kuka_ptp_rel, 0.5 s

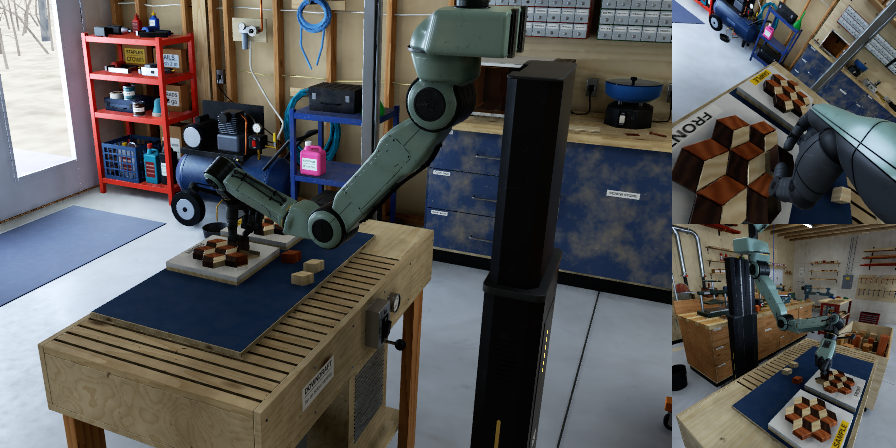R joints 6 33 76 -37 -101 75, 687 -184 88, 2 1 -100, -1 -100 -1, 13, tips 23 33 129, 23 77 131, 8 54 76, -14 52 67. Torso joints 750. Base. Camera -304 1361 827, 39 -85 -36, -91 -41 0

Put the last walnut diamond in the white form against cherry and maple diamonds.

PTP_REL {A1 -0.39, A2 0.95, A3 -4.04, A4 -0.34, A5 1.08, A6 1.16}
GRIP(0.0)
